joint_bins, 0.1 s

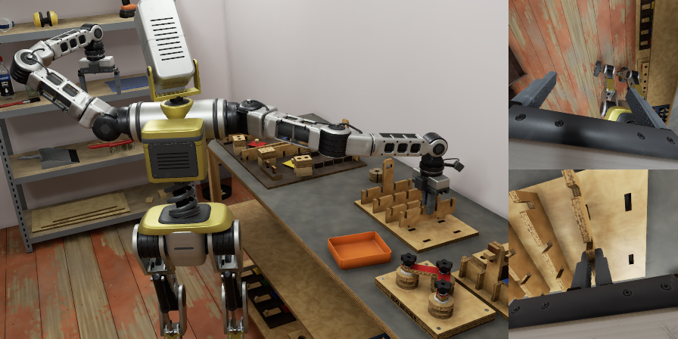R joints 97 130 -101 48 -90 83 -14, -101 -748 920, 0 0 -100, -92 -39 0, 8. L joints -1 127 27 109 134 -98 32, 318 316 1221, 0 0 -100, 0 -100 0, 110. Torso joints 435. Base. Camera -1530 -288 1713, 91 4 -41, 2 -100 -6

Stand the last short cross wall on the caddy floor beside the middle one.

130 127 126 125 128 127 127 0 128 128 128 128 128 128 128 255 128 128 128 128
